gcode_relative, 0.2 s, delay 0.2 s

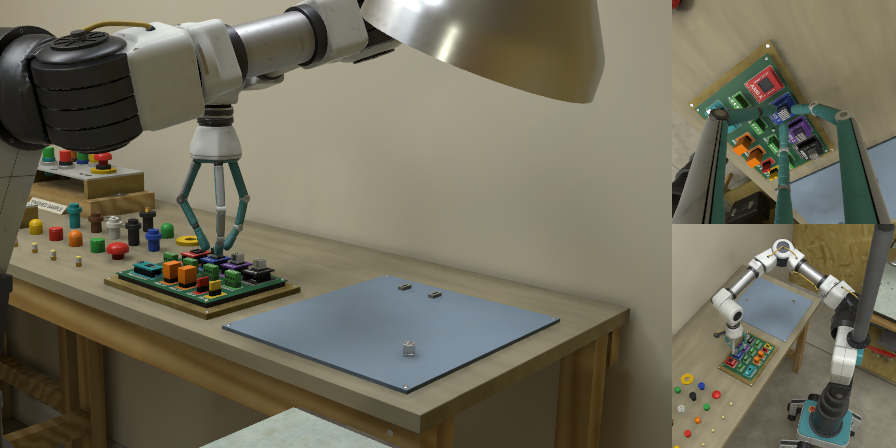R 527 -35 52, 0 0 -100, 20 -98 0, 26, tips 0 -19 199, 17 10 199, -17 10 200. Base. Camera -681 -868 418, 87 44 -22, 45 -89 2

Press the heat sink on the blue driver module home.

G91 G1 X1.9 Y-7.6 Z-1.1 A-2.6 B-0.3 C0.0 S25.4
